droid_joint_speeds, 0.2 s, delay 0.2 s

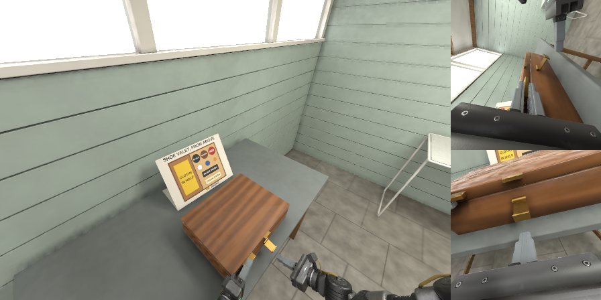R joints 38 47 -115 85 40 2 58, 453 -231 30, 64 65 -42, 71 -70 0, 0. L joints 10 8 -85 78 50 4 -68, 406 -88 105, 82 -57 0, -1 -2 -100, 8. Torso joints 901. Base. Head 0 35. Camera 138 -1 813, 82 0 -58, 0 -100 0

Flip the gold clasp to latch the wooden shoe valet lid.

[0.04, -0.15, 0.07, -0.10, -0.11, -0.06, 0.05, 1.00, 0.00, 0.00, 0.00, 0.00, 0.00, 0.00, 0.00, 0.94, 0.000, 0.000, 0.000, 0.00, 0.00, 0.00]
